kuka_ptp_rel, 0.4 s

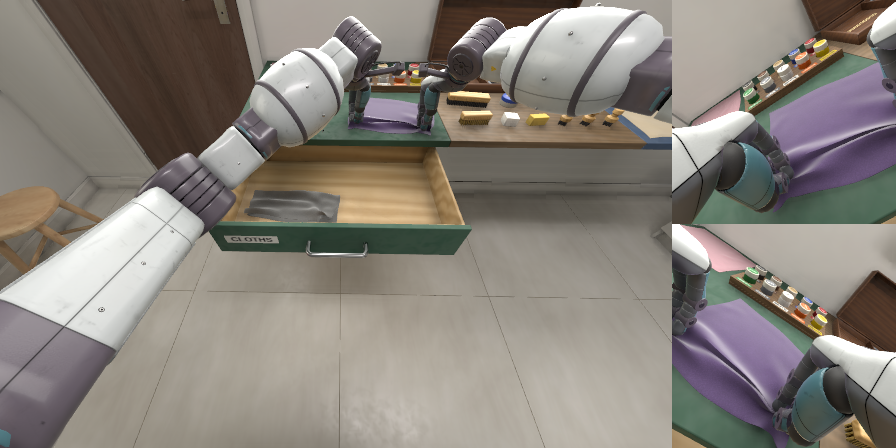R joints 129 42 -100 79 -113 54 -133, 965 -252 821, 0 1 -100, 100 0 0, 0, tips 22 44 153, 29 61 154, 4 58 153. L joints 102 9 -53 69 29 -82 44, 974 -52 820, 0 -1 -100, -100 0 0, 0, tips 22 -64 147, 31 -73 153, 6 -74 153. Torso joints 282. Base. Camera 251 2 1224, 62 1 -79, 2 -100 0

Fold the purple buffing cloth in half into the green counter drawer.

R: PTP_REL {A1 0.65, A2 0.45, A3 0.23, A4 0.84, A5 0.17, A6 0.75, A7 0.05}
L: PTP_REL {A1 0.30, A2 0.19, A3 0.28, A4 0.99, A5 0.15, A6 -1.03, A7 0.14}
